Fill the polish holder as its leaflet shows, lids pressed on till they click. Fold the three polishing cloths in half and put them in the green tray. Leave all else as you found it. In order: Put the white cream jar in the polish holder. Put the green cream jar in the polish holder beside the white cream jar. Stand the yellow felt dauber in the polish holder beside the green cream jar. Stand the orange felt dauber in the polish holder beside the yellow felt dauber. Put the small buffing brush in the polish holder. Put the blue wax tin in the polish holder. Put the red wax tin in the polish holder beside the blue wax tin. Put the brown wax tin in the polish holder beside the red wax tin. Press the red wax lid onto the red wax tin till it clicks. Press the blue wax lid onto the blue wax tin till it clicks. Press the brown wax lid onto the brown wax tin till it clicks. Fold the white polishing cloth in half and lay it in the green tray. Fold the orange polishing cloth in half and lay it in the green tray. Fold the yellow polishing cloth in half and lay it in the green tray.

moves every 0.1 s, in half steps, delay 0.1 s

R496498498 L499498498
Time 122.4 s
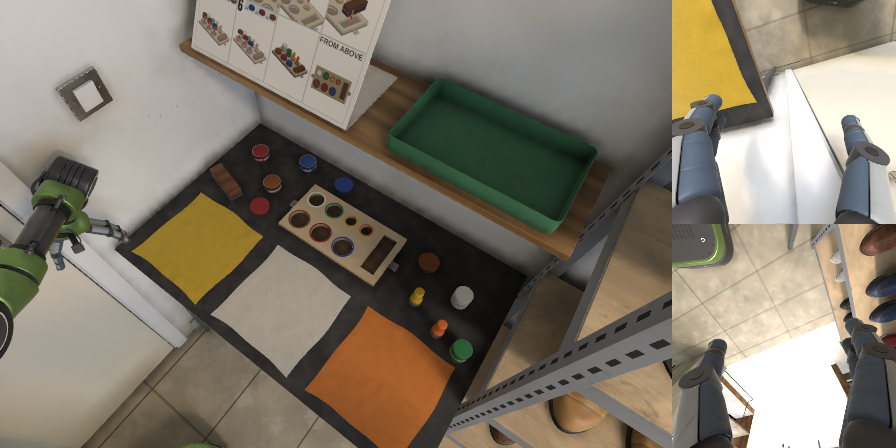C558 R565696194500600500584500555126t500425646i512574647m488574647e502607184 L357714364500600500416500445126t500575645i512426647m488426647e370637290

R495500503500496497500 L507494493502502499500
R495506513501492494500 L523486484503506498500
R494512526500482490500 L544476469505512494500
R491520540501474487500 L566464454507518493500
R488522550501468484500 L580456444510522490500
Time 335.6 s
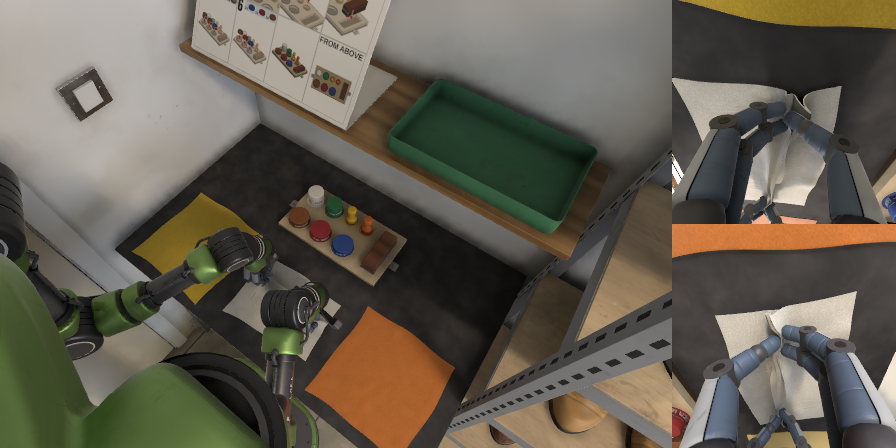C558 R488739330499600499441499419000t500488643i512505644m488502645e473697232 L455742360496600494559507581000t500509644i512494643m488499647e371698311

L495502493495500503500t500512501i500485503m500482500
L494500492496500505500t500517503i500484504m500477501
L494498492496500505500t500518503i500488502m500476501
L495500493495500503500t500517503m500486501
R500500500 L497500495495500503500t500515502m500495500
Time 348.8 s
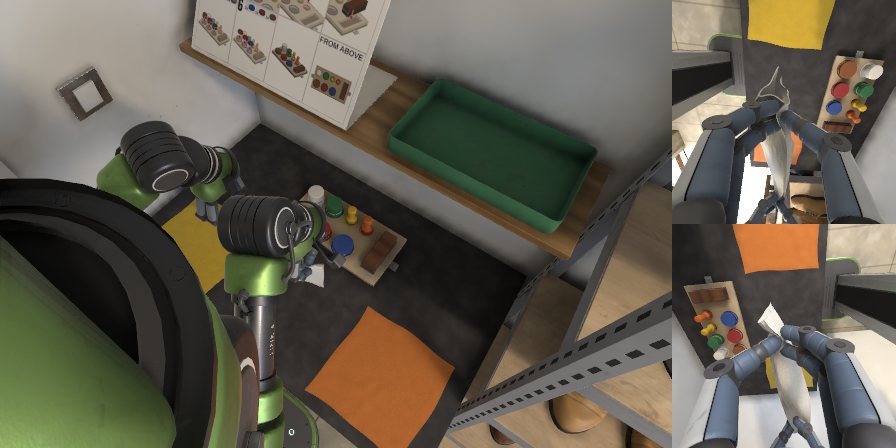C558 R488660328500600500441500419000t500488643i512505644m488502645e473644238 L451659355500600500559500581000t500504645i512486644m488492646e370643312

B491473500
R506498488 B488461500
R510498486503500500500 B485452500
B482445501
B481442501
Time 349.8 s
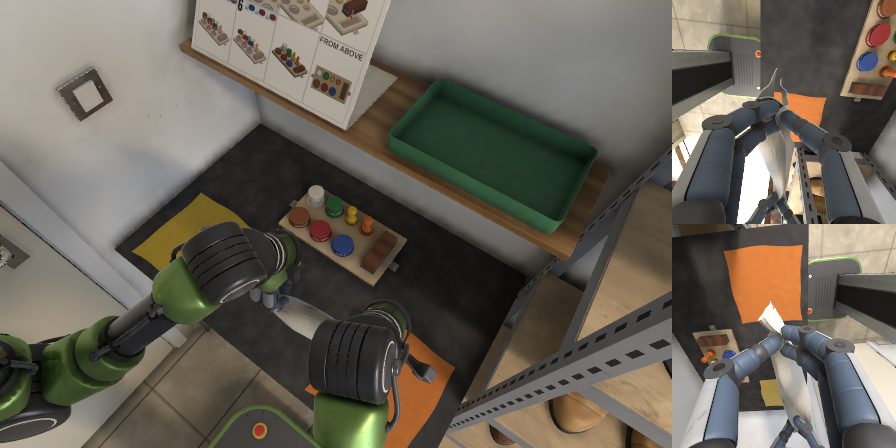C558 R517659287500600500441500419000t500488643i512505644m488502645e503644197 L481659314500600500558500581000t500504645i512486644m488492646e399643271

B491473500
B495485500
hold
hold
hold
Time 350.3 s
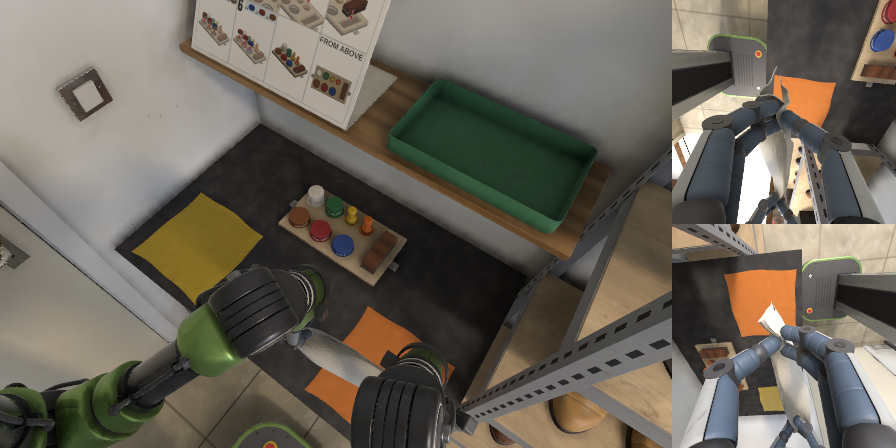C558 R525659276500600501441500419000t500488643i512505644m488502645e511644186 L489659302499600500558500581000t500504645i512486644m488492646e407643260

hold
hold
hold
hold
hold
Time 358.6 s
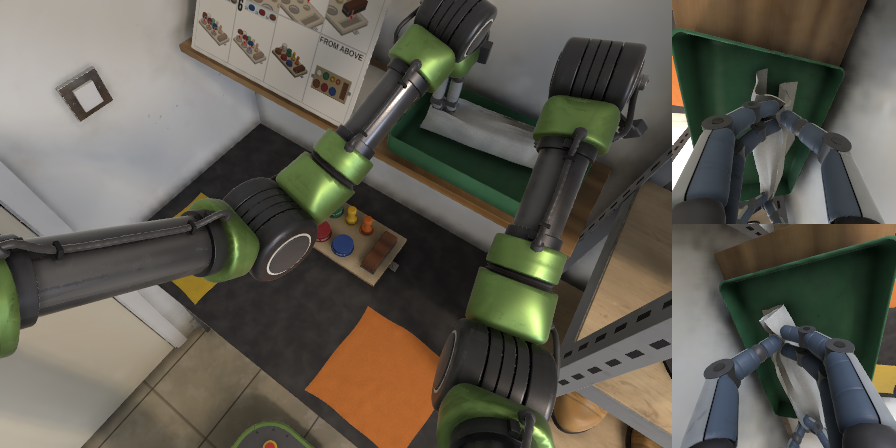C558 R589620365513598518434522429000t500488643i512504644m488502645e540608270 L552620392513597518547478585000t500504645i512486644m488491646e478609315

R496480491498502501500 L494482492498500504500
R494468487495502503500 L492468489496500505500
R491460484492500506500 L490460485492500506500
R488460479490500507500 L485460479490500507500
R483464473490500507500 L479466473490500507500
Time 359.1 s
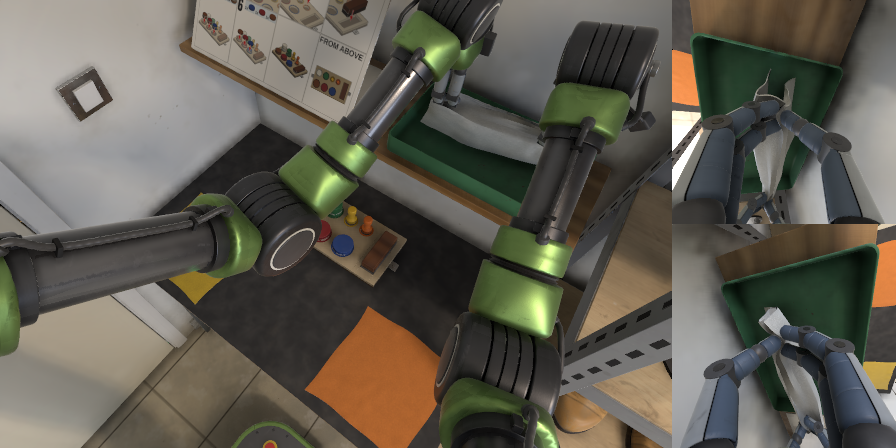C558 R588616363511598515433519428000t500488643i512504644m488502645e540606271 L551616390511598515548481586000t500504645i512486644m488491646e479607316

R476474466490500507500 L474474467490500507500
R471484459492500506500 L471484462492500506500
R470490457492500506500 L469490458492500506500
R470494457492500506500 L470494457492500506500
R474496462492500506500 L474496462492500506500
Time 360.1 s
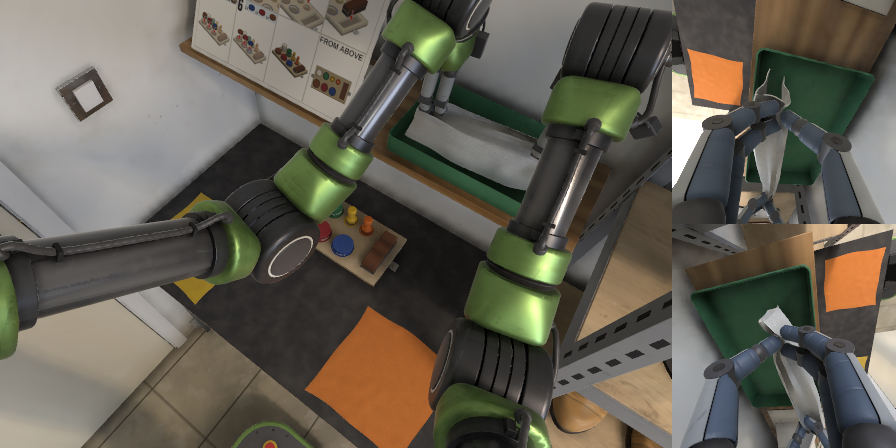C558 R580611351505600506432508427000t500488643i512504644m488502645e539608270 L543611379505600506548492587000t500504645i512486644m488491646e479609315

hold
hold
hold
hold
hold
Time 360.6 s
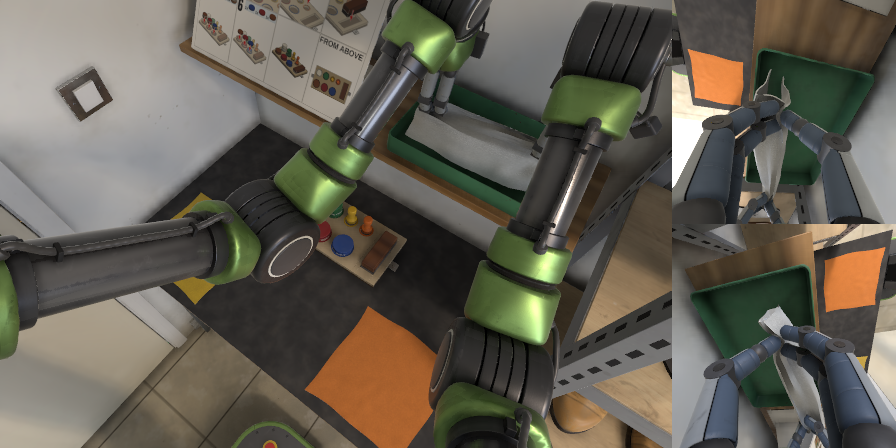C558 R580611352505600506432507427000t500488643i512504644m488502645e539608270 L543611379505600506548493587000t500504645i512486644m488491646e479609315

hold
R499504498498500501500 L499504498500500503500
R500510500 L500510500
R502518503 L502516503498500501500
R506522505498500501500 L506522508498500501500
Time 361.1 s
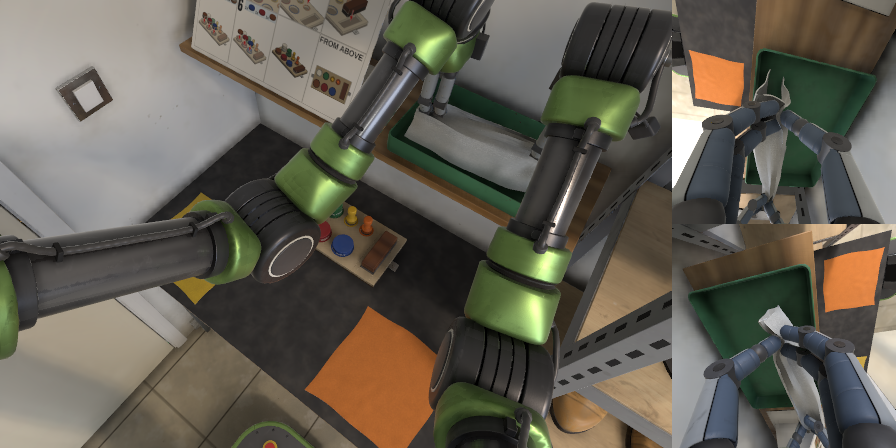C558 R580612352504600505432507427000t500488643i512504644m488502645e539608270 L543612379504600506549493587000t500504645i512486644m488491646e479609315

R510522510497500502500 L507522514497500502500
R513520515 L510520518
R515516519 L514516520
R516514520 L515516521
R516512520 L515514521500500500500
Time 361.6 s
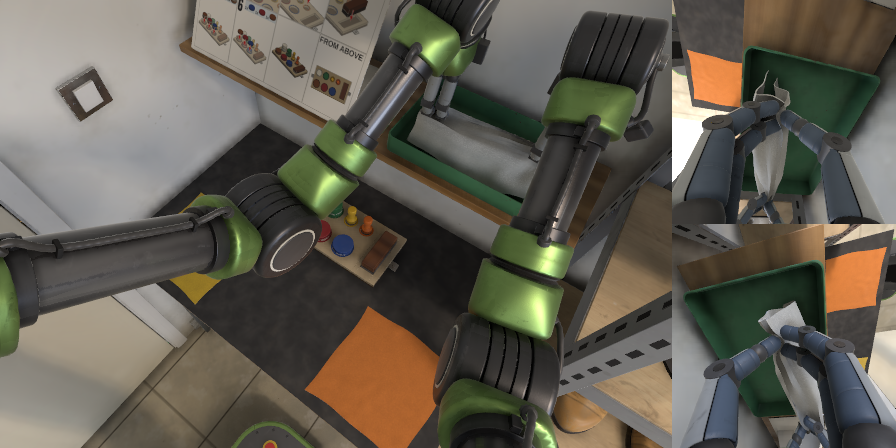C558 R583617355503600504432505427000t500488643i512504644m488502645e540607271 L545617383502600504549496587000t500504645i512486644m488491646e479607316

R516514520500500500500 L515514521
R516514520 L515514521500500500500
R516516520 L514516520
R516516520500502500500 L514516520
R515516519 L514514520500500500500
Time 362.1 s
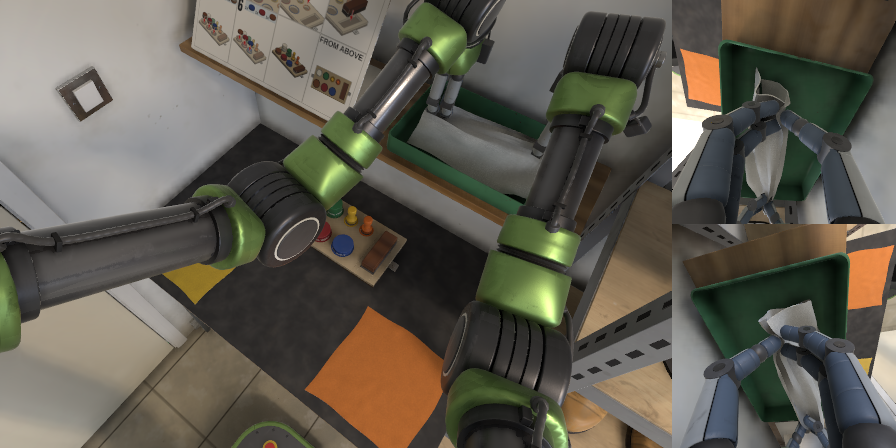C558 R586620360503600503432504427000t500488643i512504644m488502645e542603273 L549620387502600503549496587000t500504645i512486644m488491646e481604318

R513512515 L511512516
R511508512500500500500 L509510513
hold
R501502502
hold
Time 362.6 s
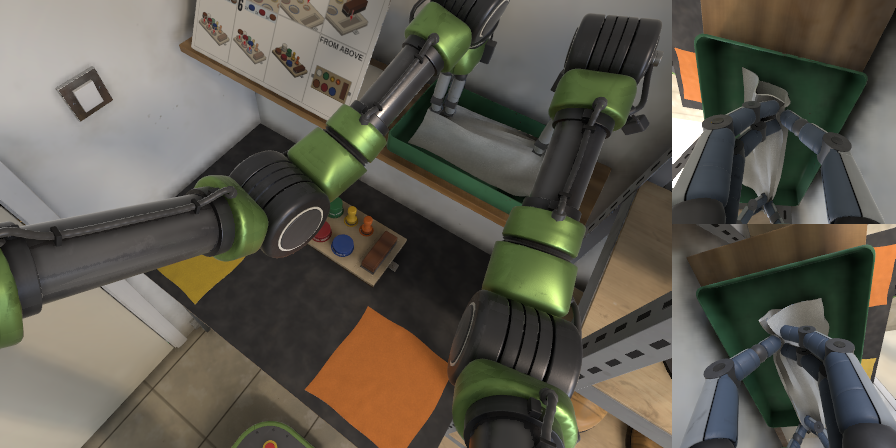C558 R589623363502600503432503427000t500488643i512504644m488502645e543600275 L551623391502600503549496587000t500504645i512486644m488491646e482601320

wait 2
R502502499 L501502502
R504506502 L503506505
R507510507502500499500 L507510510
R510514510 L509514513502500499500
R512516514 L510518515
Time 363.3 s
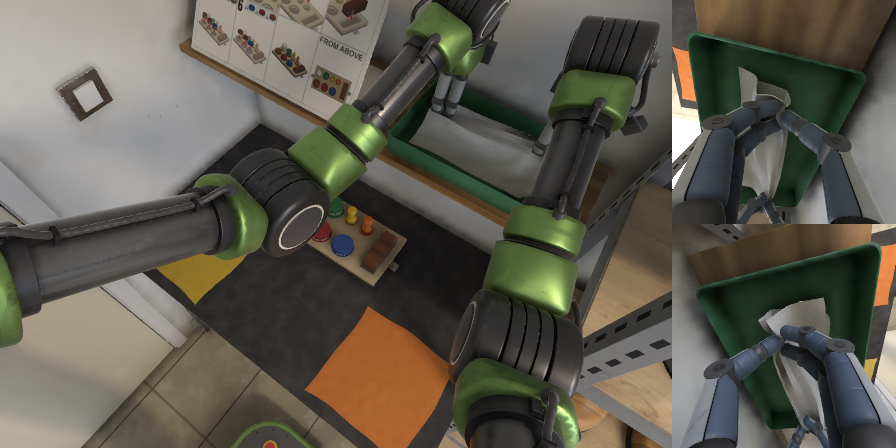C558 R589624364502600503432504427000t500488643i512504644m488502645e543600275 L552624392502600503549496587000t500504645i512486644m488491646e482600320

R510518515502500499500 L510518515
R509520513503500498500 L510518515503500498500
R508520511 L507518514
R507520507 L506520513
R507518507 L507520510
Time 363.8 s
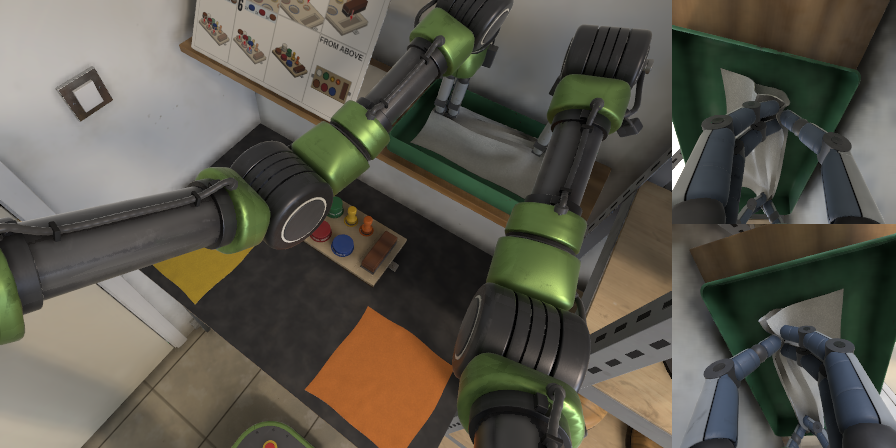C558 R592628367503600504432505427000t500488643i512504644m488502645e544598276 L555628395503600504549495587000t500504645i512486644m488491646e483598321

R506520505502500499500 L506522508502500499500
R505520507503500498500 L505520507
R503518505 L502518506503500498500
R502512503 L501512504
R501506502
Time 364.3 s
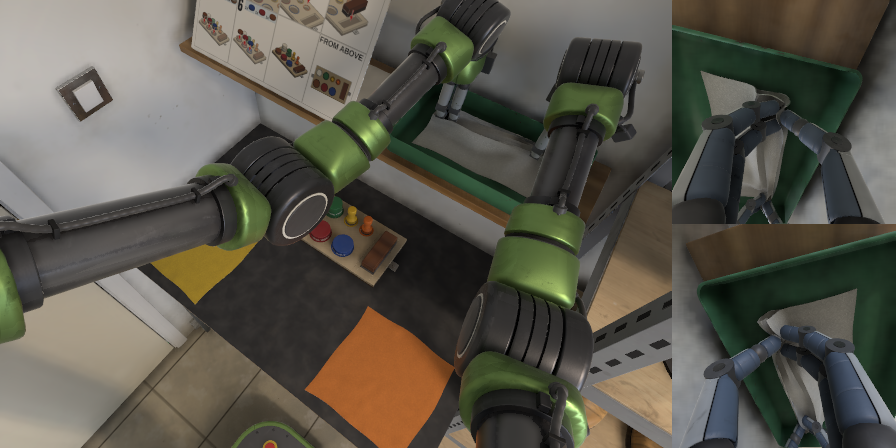C558 R593632370504600505432507427000t500488643i512504644m488502645e544597276 L556632398503600505549494587000t500504645i512486644m488491646e483597322

hold
L499500498
R499498496
hold
L498498497
Rt500508497i500496498m500493496 Lt500489493i500505498m500511495
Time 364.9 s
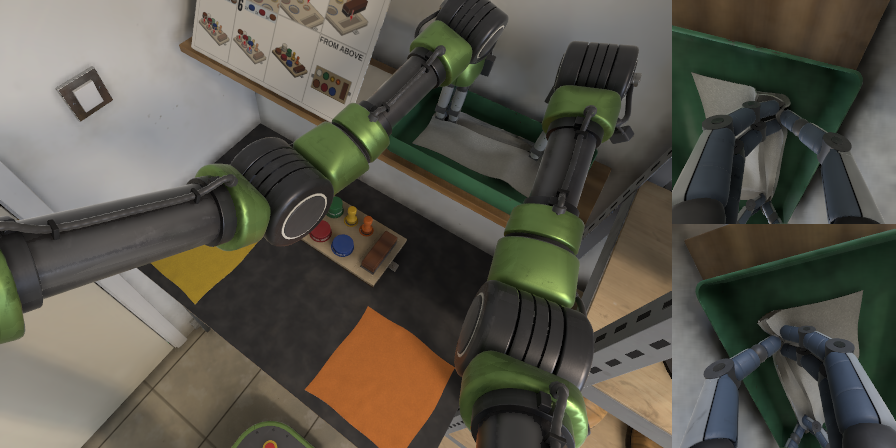C558 R594634370504600506432507427000t500488643i512504644m488502645e544597276 L557634398504600506549493587000t500504645i512486644m488491646e483597322

Rt500500499i500505501m500504499 L497496495t500501498i500499500m500501498
R498496497t500491502i500515502m500516501 Lt500515501i500493502m500490500
R498494497t500488503i500518503m500520502 L495494496t500519501i500491502m500486500
R498492497t500488503m500518502 L498492497t500518502i500492502m500485501
R498490497t500494502m500509501 L498490497t500509501m500492501
R498488497t500498500i500503500 L498490497t500503500
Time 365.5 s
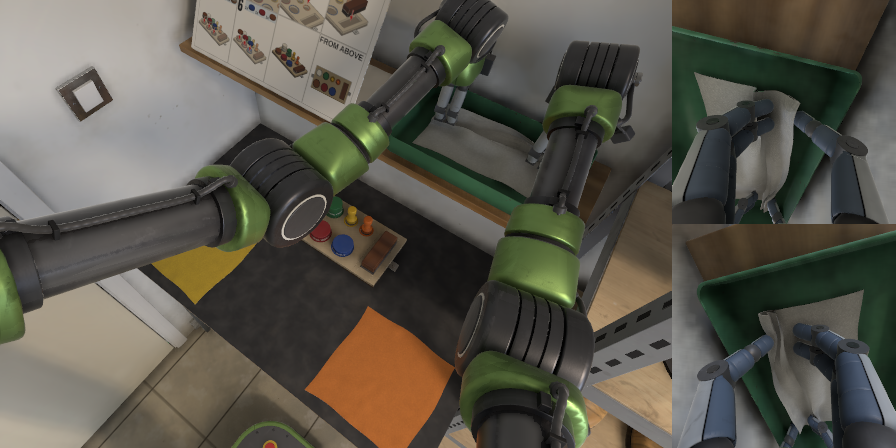C558 R594633370504600506432507427025t500478645i512520646m488520647e544597276 L556633398504600506549493587024t500521645i512479646m488480646e483598321

R498488497 L498490497
R498488497 L498488497
R498488497 L498486497
R498486497 L498484497
R498482497502500499500 L498482497502500499500
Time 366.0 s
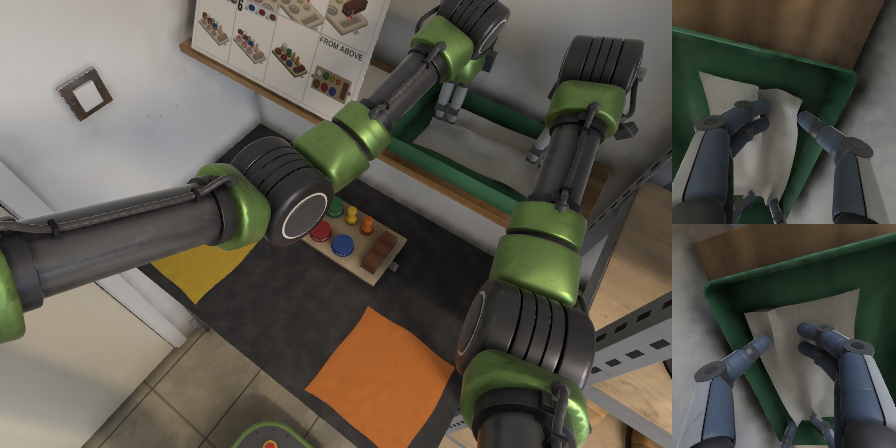C558 R594631370504600506432507427030t500476645i512523647m488523647e545597276 L556631398504600506549493587029t500524645i512477647m488477647e483597322

R498478497503500498500 L498478497503500498500
R498474497505500497500 L498474497505500497500
R497470495507500495500 L497470495505500497500
R497464495 L497464495505500497500
R495460493505500497500 L495460493505500497500
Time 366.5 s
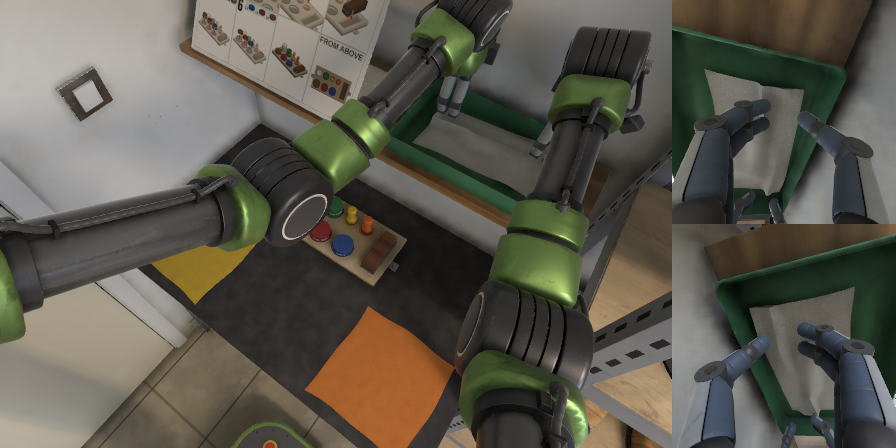C558 R594627370506600508432510427030t500476645i512523647m488523647e544597276 L556627398506600508548490587029t500524645i512477647m488477647e483598321

R495458493505500497500 L495458493505500497500
R495464493 L495466493505500497500
R497478495503500498500 L495478493
hold
R498496497 L498494497
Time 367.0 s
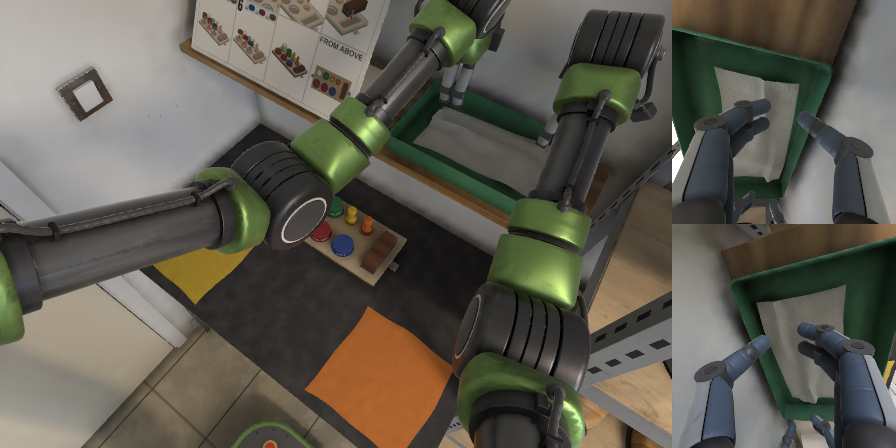C558 R593620369508599511432514428030t500476645i512523647m488523647e544598276 L556620397508599512548486587029t500524645i512477647m488477647e483598321

hold
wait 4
R498498494
L498498497
hold
R498496497
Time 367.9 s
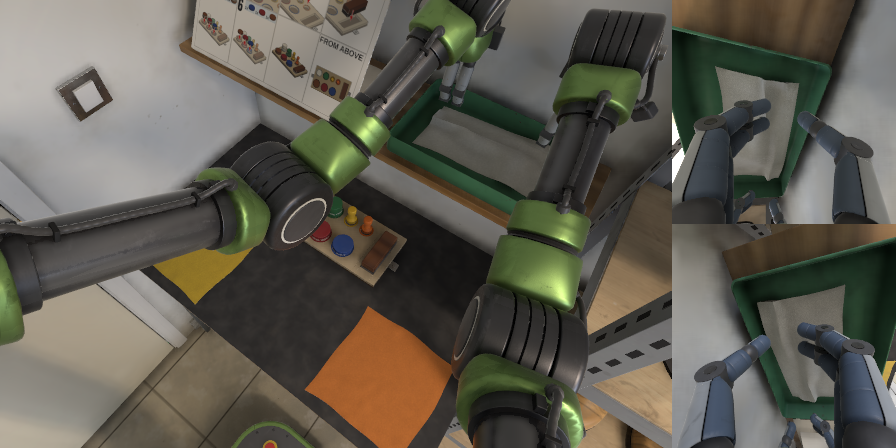C558 R593620369508599511432514428030t500476645i512523647m488523647e544598276 L556619397508599512548486587029t500524645i512477647m488477647e483598321

hold
hold
R486490480502500499500t500496500i500504500m500504500 L486490480502500499500t500504500i500496500m500496500
R474482462503500498500 L474480462503500498500
R455472436507500495500 L457470435507500495500i500496500
R441464415508500494500 L442464413507500495500
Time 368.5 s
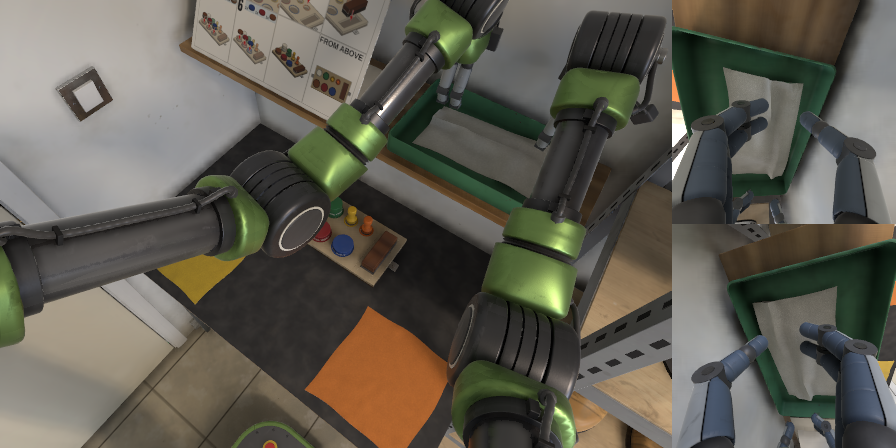C558 R591618366509599513433515428036t500473645i512526647m488526647e543601274 L554618394509599513548485586036t500527645i512474647m488474647e482601319

R430466400507500495500 L432466399507500495500
R427474392505500497500 L429474391505500497500
R428486389 L428486389503500498500
R430494388 L430494388
R432500389 L430500388
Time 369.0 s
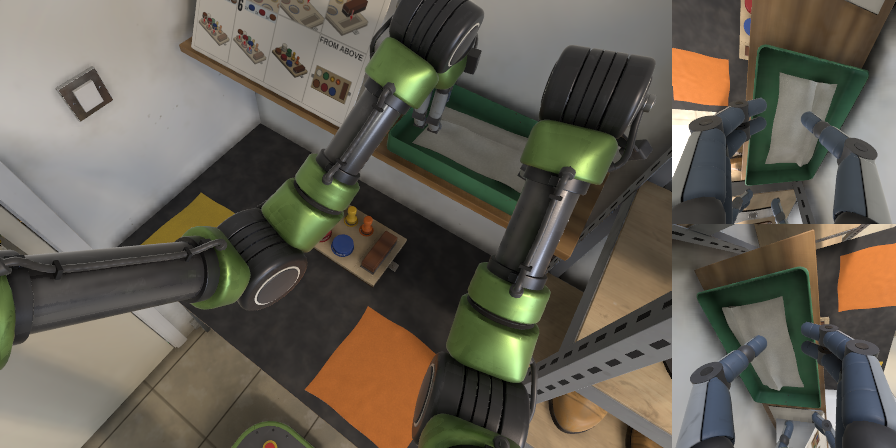C558 R577613346512598517433521429037t500472645i512527647m488527647e536617264 L540613374512598517547479585037t500528645i512473647m488473647e475617309

R432506389497500502500 L431504387497500502500
R432518389495498503500 L434516388495502503500
R436530391 L436530391493502505500
R442548396492498503500 L442548396495502506500
R447566403492498503500 L447566403495502506500
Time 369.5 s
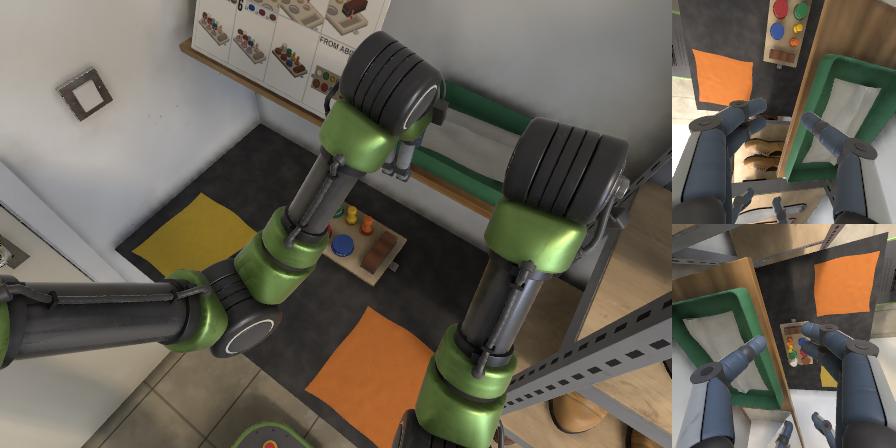C558 R564616324511598516434520428037t500472645i512527647m488527647e528629251 L527616352512598515548481585037t500528645i512473647m488473647e466628297

R455584414492498503500 L457582413493504505500
R462596424493496505500 L464594423493504505500
R468602430492496506500 L471602430493504505500
R470606433492496506500 L473608433493504507500
R474608435492496506500 L475610437493504507500
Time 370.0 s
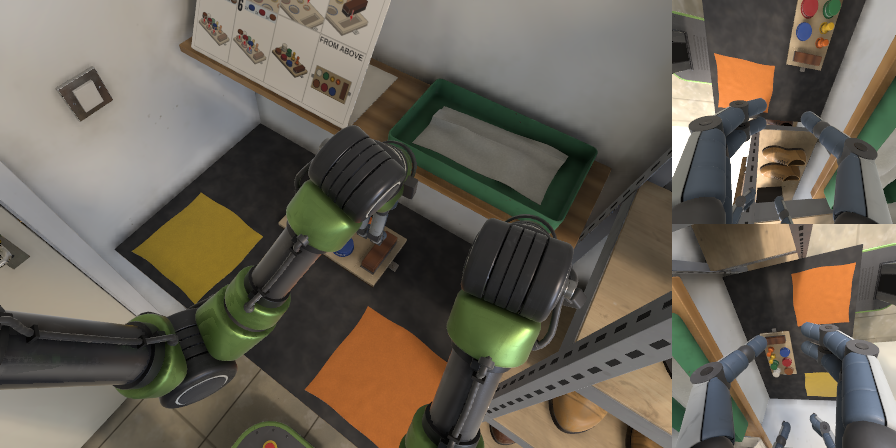C558 R556634307508599511435514425037t500472645i512527647m488527647e521640230 L519634335509599511551486585037t500528645i512473647m488473647e452639283

R474610438493496505500 L477612438492504506500
R476612441493496505500 L477614443493504505500
R477616446493496505500 L480616446493504505500
R480618450493496505500 L481618452493504505500
R482620457493496505500 L483620458493504505500
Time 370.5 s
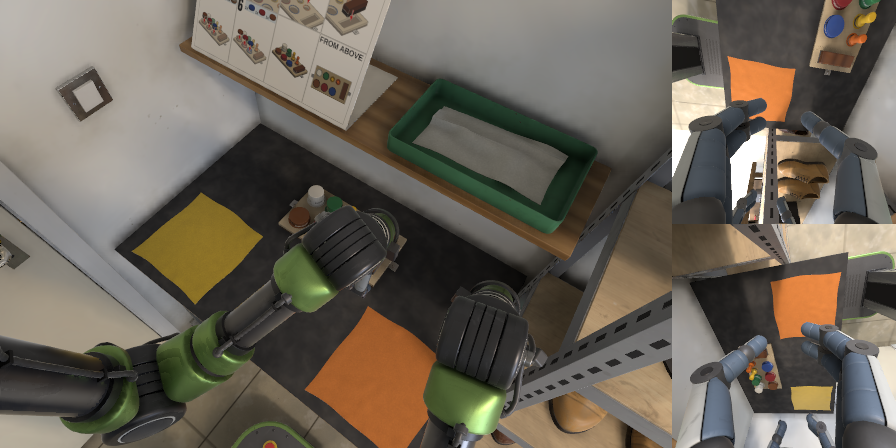C558 R551657295504600507437508423037t500472645i512527647m488527647e514645208 L515657323504600506554492584037t500528645i512473647m488473647e436644273

R485622461495496503500 L487622463495504503500
R487624468495496503500 L487624468495504503500
R489624471 L489626471
R492626474497496502500 L492626474497504502500
R493626476 L492626474
